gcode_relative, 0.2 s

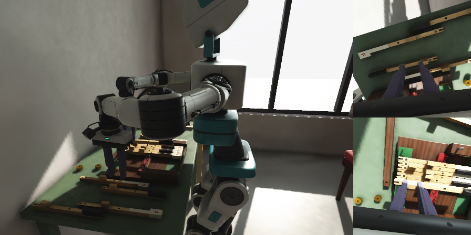R 438 82 119, -1 -1 -100, -100 -2 1, 25. L 373 347 103, -1 -1 -100, 99 -11 0, 36. Base. Camera 48 871 525, 19 -92 -34, -98 -20 -1

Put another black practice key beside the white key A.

T1 G91 G1 X1.1 Y17.1 Z-11.2 A0.0 B0.0 C0.0 S14.9
T2 G91 G1 X-0.4 Y4.3 Z-0.2 A0.0 B-0.2 C-0.1 S35.9
